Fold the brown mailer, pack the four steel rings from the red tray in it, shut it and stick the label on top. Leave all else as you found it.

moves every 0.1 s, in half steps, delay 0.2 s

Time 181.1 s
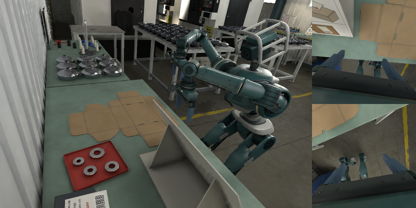C530 R548619552501600500471500596110e587558616 L545619441500600500470500596110e615576416

hold
R500496500 L500498500
R500490500e500490500 L500490500e500490500
R500478500e500478500 L500478500e500478500
R500468500e500466500 L500468500e500466500
R500460500e500460500 L500460500e500460500
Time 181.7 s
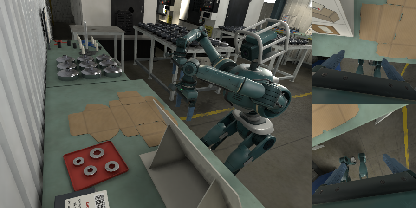C530 R548617552501600500471500596110e587557616 L545618441500600501470500596110e615575416

R500452500e500456500 L500450500e499456502
R500446500e503454499 L500446500e499454502
R500452500e501456498 L500454500e499456502
R500458500e500458500 L500460500e500458500
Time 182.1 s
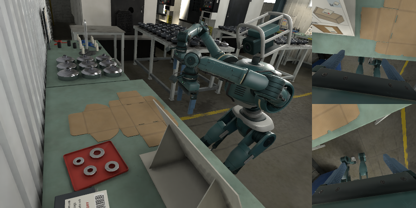C530 R548608552501600500471500596110e587549616 L545608440500600501470500596110e615567416

R500460500e500458500 L500460500e500458500
R500458500e500458500 L500458500e500458500
R500456500e500458500 L500456500e500458500
R500460500e500458500 L500458500e500458500
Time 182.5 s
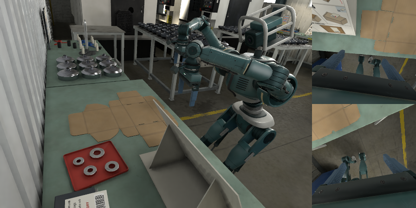C530 R548598552501600500471500596110e587539616 L545599440500600501471500596110e615557416

R500460500e500458500 L500460500e500458500
R500458500e500458500 L500458500e500458500
R500458500e500460500 L500460500e500458500
R500460500e500460500 L500458500e500460500
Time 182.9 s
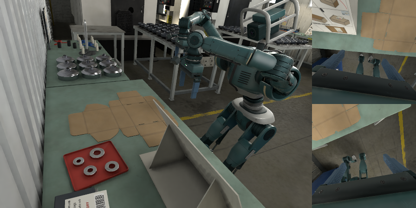C530 R548589552501600500471500596110e587530616 L545590440500600501470500596110e615548416

R500462500e500460500 L500460500e500460500
R500462500e500460500 L500462500e500460500
R500462500e500460500 L500464500e500460500
R500460500e500460500 L500460500e500460500
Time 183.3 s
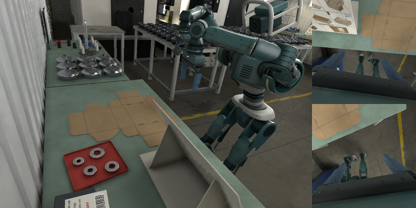C530 R548582552501600500471500596110e587522616 L545582440500600501471500596110e615540416

R500460500e500460500 L500460500e500462500
R500460500e500460500 L500460500e500462500
R500460500e500460500 L500460500e500460500
R500464500e497462501 L500464500e501460498
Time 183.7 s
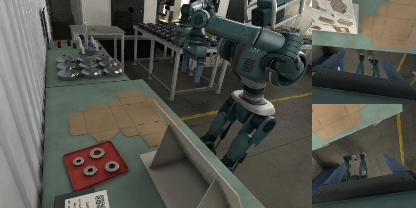C530 R548572552501600500471500596110e587513615 L545572441500600501471500596110e615531416

R500474500e496464501 L500472500e501464496
R500484500e497474501 L500484500e501476496
hold
hold
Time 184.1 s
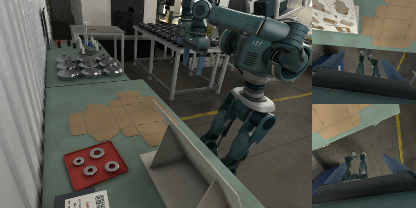C530 R548565552501600500471500596110e587505616 L545565441500600500471500596110e615523416

hold
hold
hold
hold
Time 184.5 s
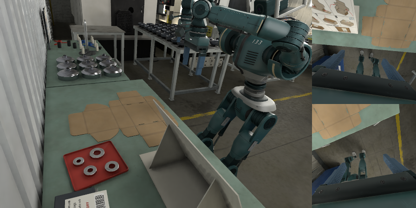C530 R548565552501600500471500596110e587504616 L545565441500600501470500596110e615522415

B503497501
B507493502
B512487504
B517483506
B522478507
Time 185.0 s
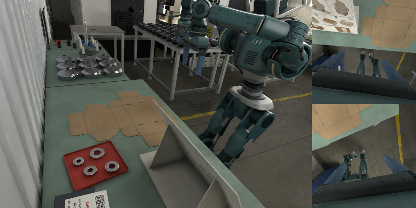C530 R548565552500600500471500596110e585503616 L544565441500600501470499595110e613522416

B526474508
B529471509
B532468511
B534466512
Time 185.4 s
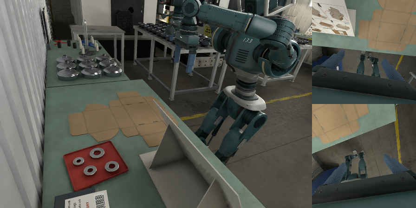C530 R535565556501600500469500595110e572503621 L534565445500600501468499595110e605522421

B535464512
B537463512
B537463512
B537463512
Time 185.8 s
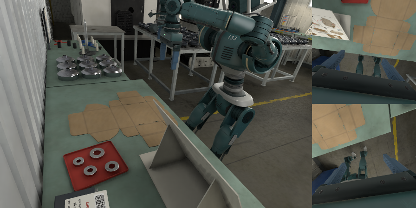C530 R516565561501600500466500594110e551503627 L519565450500600501465500594110e590522429

B536464512
B534466511
B532468510
B530471510
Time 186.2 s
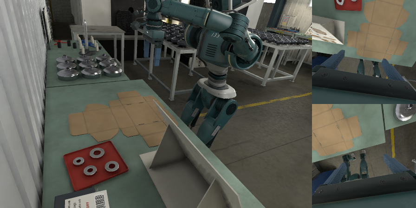C530 R495565566501600500462500593110e527503634 L501565455500600501462500592110e574522437

B526474509
B522478507
B518482506
B513486505
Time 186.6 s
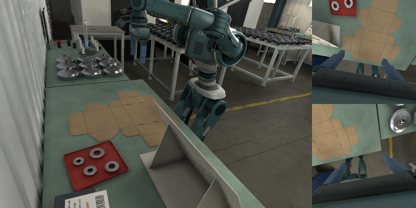C530 R477565570501600500460500592110e508503638 L487565459500600501459500591110e560522443

B508491503
R503498499
hold
hold
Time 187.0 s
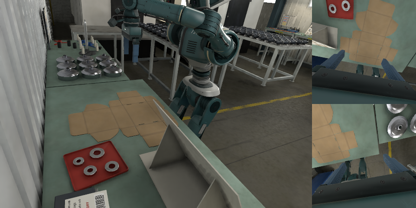C530 R469565571501600500458500591110e499503640 L481565461500600501458500591110e554522445

hold
hold
hold
L499500502
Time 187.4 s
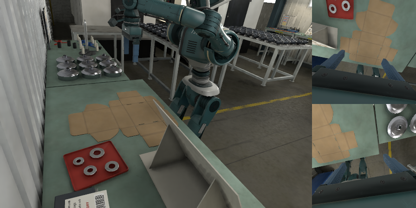C530 R469565571501600500458500591110e499503640 L481565461500600501458500591110e554522445

L498502508504496502500
L494504520512494504500
L490506528518490505500
L487506538521486507500e502504496
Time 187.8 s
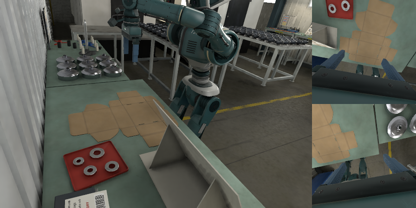C530 R469565571501600500458500591110e499503640 L480565461500600502457499590110e553522445

L483506550528480508500e505502496
L482502561535476507500e504508493
L480498569540470505500e505512491
L479490575548466503500e505512491
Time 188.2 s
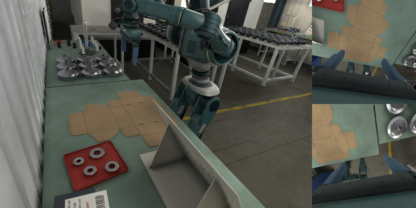C530 R469565571501600500458500591110e499503640 L478566470494598517448482584110e554523445

L478480581555462499500e506514489
L474468584561456496500e506516488
L473456583567452488500e508516489
L471446577575448481500e506518488
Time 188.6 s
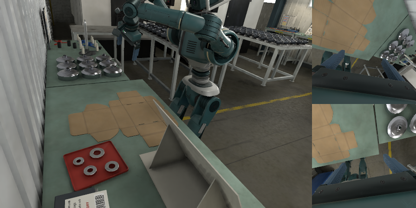C530 R469565571501600500458500591110e499503640 L473565485485587546430457558110e554525443

L468434567582444473500e507520486
L463422553587442464500e510522485
L459418535591442455500e510524485
L456416515598444447500e510524485
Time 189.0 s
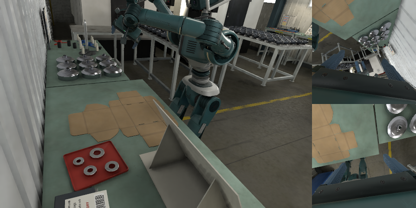C530 R469565571501600500458500591110e498503640 L468555500472561574414450509110e556529440

L451422490601446440500e512522486
L446434470606448431500e512524486
L445456451610450424500e512526486
L440480437615452418500e508526489
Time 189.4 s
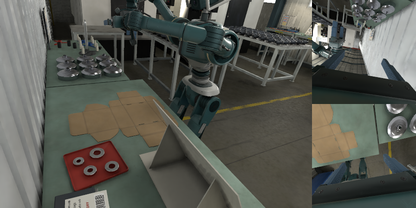C530 R469565571501600500458500591110e499503640 L457536505448513584416509446110e558533437

L445508437612454419500
L453526453604458421500
L466540478588464426500
L481556501576470427500e491502504
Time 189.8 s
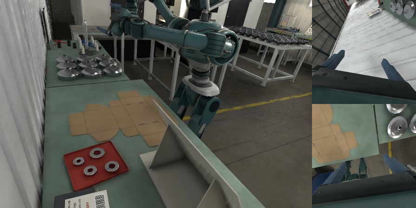C530 R469565571501600500458500591110e499504640 L445531493420491560465588467110e560538435

L498574517568472425500e488506505
L513598518565472419500e488508505
L524624501563466413500
L531642475559456413500
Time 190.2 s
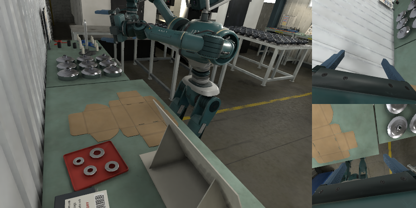C530 R469565571501600500458500591110e499503640 L440540492409507540514597517110e558540436

L539650455554446418500
L547642448546440425500
L560632450541438431500
L567618458533440436500e499532497
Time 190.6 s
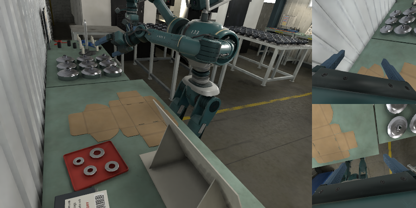C530 R469565571501600500458500591110e499504640 L447571489418552524552548570110e556544436

L574608462530440439500e502532496
L577594468522442444500e505528496
L579580474518446448500e504522497
L576568479513450453500e500518500
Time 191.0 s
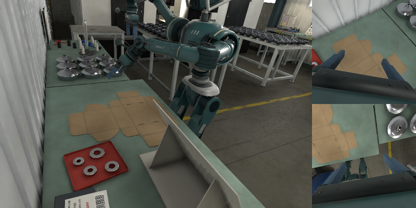C530 R469565571501600500458500591110e499504640 L462598480444582511526505596110e557551435

L573558482509454457500e500518500
L566546485503460463500e500516500
L559534486501466467500e503518499
L553528489501472471500
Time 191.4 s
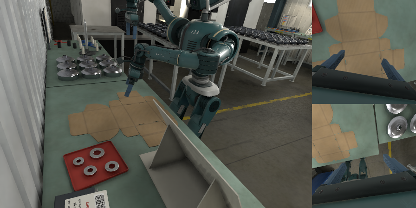C530 R469565571501600500458500591110e499504640 L476611475470595505491492599110e558555434

L545522492500476478500
L535518493498480483500
L524510497498486487500
L514506498500492491500
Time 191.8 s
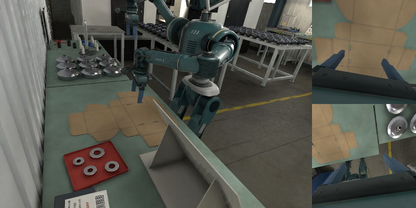C530 R469565571501600500458500591110e499503640 L490619472493600501464496593110e559558434

L507502499
hold
hold
hold
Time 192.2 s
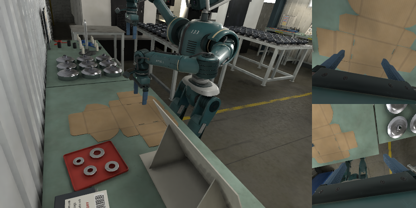C530 R469565571501600500458500591110e499503640 L494621472500600500457500590110e559558434

hold
R501502498496504498500
R504504497489512494500
R507506495485520490500e507506517
R508506493481528485500e511506522
R510504489473534482500e511512531
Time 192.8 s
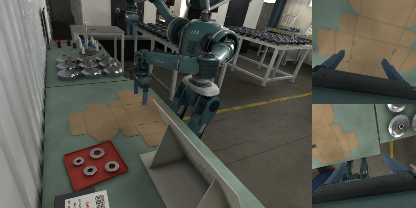C530 R469565571502600497462504592110e498504641 L494621472500600501457499591110e559558434

R510502485467542476500e512520538
R508500480463552472500e514524541
R504494475458560464500e516530547
R499486472454566458500e517534549
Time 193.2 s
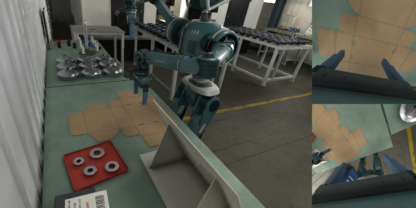C530 R472566568512596476488525596110e501507647 L494620472500600501458499591110e559558434

R490478472450572449500e518542552
R477470475446578440500e518552552
R463464481444582430500e518560552
R448464487443584418500e517564549
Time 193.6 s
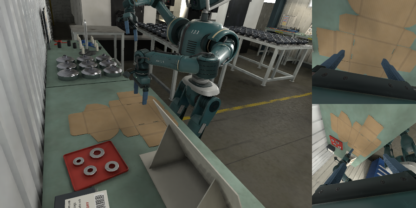C530 R471563563518577439544549575110e504514658 L494620472500600501458499591110e559558434

R434470497440584408500e514574546
R422482511437584395500e514584543
R413504524438580386500e511588535
R412534531437576375500
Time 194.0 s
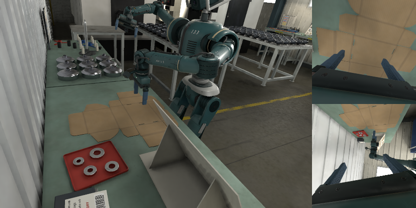C530 R461556560502536407597523510110e508528668 L494621472500600501458499591110e559559434

R419570530438570364500
R437606521440564356500
R461638505444556351500
R492662485450552345500
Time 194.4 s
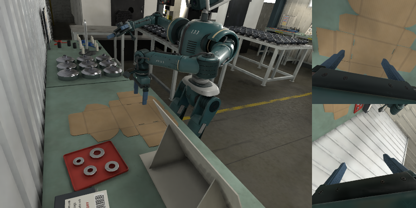C530 R443563565463507407565431469110e510547674 L494621472500600501458499591110e559559434

R523668465460546348500e475596469
R546664452470540354500e468580461
R547638450483538369500e460564452
R539612455493536388500e455548447
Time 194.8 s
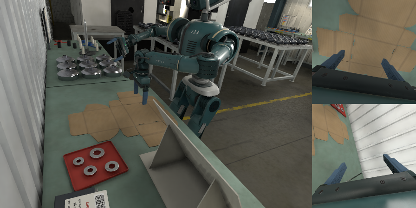C530 R441596562448530420454411496110e507570671 L494620472500600500458500591110e559558434

R526582464502534409500e453530448
R512560472509532426500e451516447
R505544478515532438500e451506447
R503534481518532444500e451496447
